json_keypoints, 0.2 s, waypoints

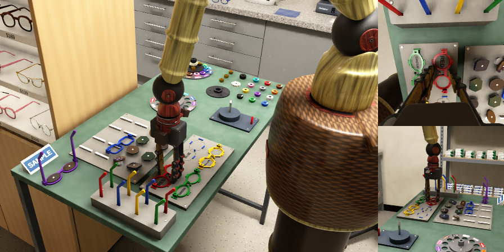R 492 75 22, -1 0 -100, 91 -41 -1, 42. Base. Camera 378 920 754, 6 -83 -55, -100 -9 3
{"arm": {"points": [493.0, 75.0, 141.7, 464.2, 88.0, 21.8, 520.6, 62.7, 21.5]}, "base": [0.0, 0.0, 0.000]}

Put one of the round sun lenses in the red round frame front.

{"arm": {"points": [496.6, 72.3, 159.9, 468.7, 87.4, 40.1, 523.0, 57.8, 39.7]}}
